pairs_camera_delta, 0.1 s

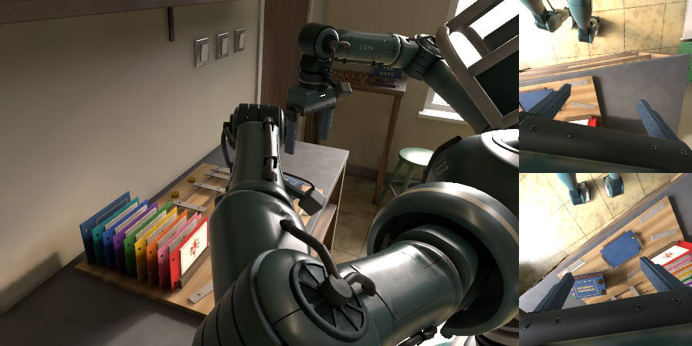R 105 -70 830, -4 88 47, -70 31 -65, 110. L -10 129 573, -4 88 47, -70 31 -65, 110. Base. Camera 625, 4 -88 -47

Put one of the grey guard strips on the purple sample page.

R: position x=+0 y=+0 z=+0 | L: position x=+0 y=+0 z=+0 | base forward=+2 left=+2 turn_left=+0.1
